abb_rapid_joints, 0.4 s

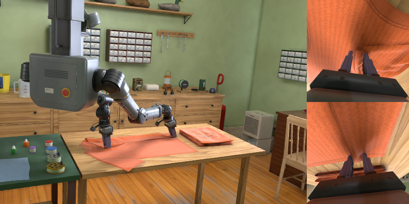R joints 42 10 2 49 28 -71 13, 683 -458 28, 27 -29 -92, 75 66 1, 30. L joints 81 -10 -112 101 -66 -20 160, 272 -126 31, 8 -13 -99, 64 77 -5, 32. Torso joints 427. Base. Camera -1396 -862 692, 94 26 -20, 28 -96 7
T_ROB_R: MoveAbsJ [41.6,10.0,2.4,48.6,28.1,-70.7,13.0], vmax, fine, tool0;
T_ROB_R: g_MoveTo 29.8;
T_ROB_L: MoveAbsJ [80.5,-10.2,-111.7,101.3,-66.5,-20.0,160.1], vmax, fine, tool0;
T_ROB_L: g_MoveTo 32.5;
Set_torso [427.3];
Set_base [0.0,0.0,0.0];

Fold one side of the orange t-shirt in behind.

T_ROB_R: MoveAbsJ [39.5,10.6,3.3,51.5,28.2,-71.5,12.0], vmax, fine, tool0;
T_ROB_L: MoveAbsJ [80.8,-10.2,-111.3,101.7,-66.8,-19.8,160.4], vmax, fine, tool0;
T_ROB_L: g_MoveTo 45.4;
Set_base [0.1,0.1,0.0];
